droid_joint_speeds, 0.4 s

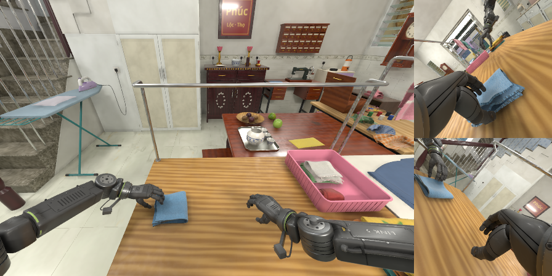R joints 90 70 -123 134 -7 -37 91, 451 -164 883, 36 19 -91, 80 43 40, 35, tips 13 16 104, 18 63 105, 3 64 105, -10 63 102, -24 65 92. L joints 57 53 -77 73 142 -58 -95, 525 213 821, 6 -41 -91, -12 90 -41, 44, tips 13 -11 105, 18 -67 105, 3 -68 105, -11 -68 102, -23 -69 92. Torso joints 689. Base. Head 0 32. Camera 143 0 1381, 85 0 -53, 0 -100 0

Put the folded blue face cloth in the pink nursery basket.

[0.00, 0.00, 0.00, 0.00, 0.00, 0.00, 0.00, 0.56, 0.000, 0.000, 0.000, 0.000, 0.000, 0.000, 0.000, 0.000, 0.000, 0.000, 0.000, 0.000, 0.000, 0.000, 0.000, -0.05, -0.09, 0.02, -0.16, 0.02, -0.09, -0.09, 0.45, 0.000, 0.000, 0.000, 0.000, 0.000, 0.000, 0.000, 0.000, 0.000, 0.000, 0.000, 0.000, 0.000, 0.000, 0.000, 0.000, 0.000, 0.000, 0.000, 0.00, 0.00]
